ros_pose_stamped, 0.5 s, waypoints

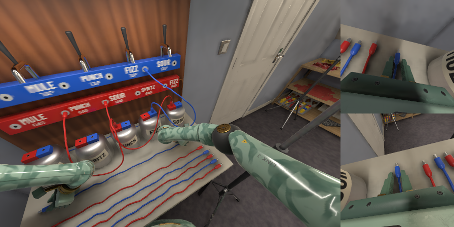R 542 -133 29, 36 -71 -60, -89 -46 0, 21. L 223 481 29, -36 71 -61, 89 46 1, 21. Base. Camera 136 -1 614, 72 -1 -69, -2 -100 0
right_pose: {position: {x: 0.5423, y: -0.1329, z: 0.0286}, orientation: {x: 0.764, y: -0.466, z: 0.380, w: 0.234}}
right_gripper: {position: 0.0206}
left_pose: {position: {x: 0.2226, y: 0.4808, z: 0.0292}, orientation: {x: -0.463, y: -0.768, z: -0.233, w: 0.377}}
left_gripper: {position: 0.0211}
base: {forward: 0.0000, left: 0.0000, turn_left: 0.000}

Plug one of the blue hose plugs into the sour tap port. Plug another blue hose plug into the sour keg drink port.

right_pose: {position: {x: 0.5509, y: -0.1488, z: 0.0125}, orientation: {x: 0.763, y: -0.467, z: 0.383, w: 0.232}}
left_pose: {position: {x: 0.2146, y: 0.4978, z: 0.0129}, orientation: {x: -0.462, y: -0.769, z: -0.232, w: 0.376}}
base: {forward: 0.0001, left: 0.0000, turn_left: 0.000}
